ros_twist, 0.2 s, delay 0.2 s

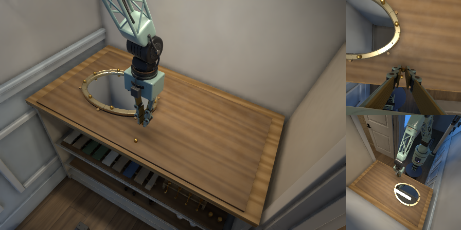R 701 -116 97, -2 -1 -100, -2 -100 1, 14. Base. Camera 168 -455 817, 63 25 -73, 47 -88 10

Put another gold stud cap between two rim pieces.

twist: {linear: {x: 0.151, y: 0.092, z: -0.024}, angular: {x: 0.00, y: 0.00, z: 0.00}}
gripper: {position: 0.009}
cmd_vel: {linear: {x: 0.000, y: 0.000}, angular: {z: 0.00}}
